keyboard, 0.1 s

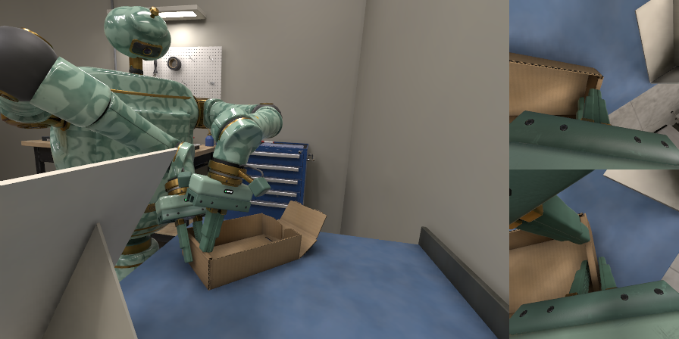R -107 269 476, 29 85 -43, -83 0 -56, 18. L -77 229 443, -22 96 -15, -80 -27 -54, 0. Base. Camera 1160, 1 19 98, 100 -4 0

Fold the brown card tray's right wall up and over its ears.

R> r1 z4 L> d7 r9 w4
